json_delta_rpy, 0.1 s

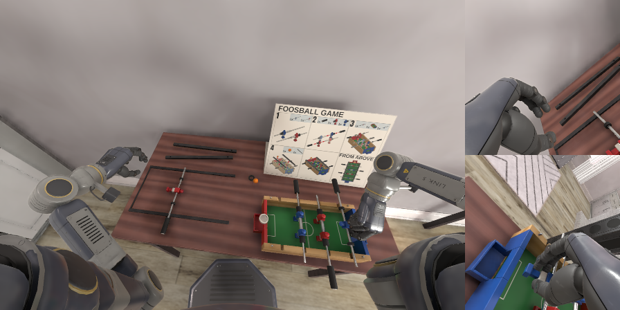R 269 -401 92, 3 25 -97, -99 12 0, 10, tips 15 36 124, 25 59 125, 7 63 124, -10 40 59, -21 38 54. L 441 318 201, 37 -11 -92, -88 27 -39, 29, tips 14 -25 124, 24 -69 126, 7 -68 125, -10 -40 66, -22 -39 60. Base. Head 0 53. Camera 107 -2 701, 60 0 -80, 0 -100 0

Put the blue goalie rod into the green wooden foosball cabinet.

{"right": {"position": {"x": -0.4, "y": -0.3, "z": -2.7}, "grip": 0.00}}
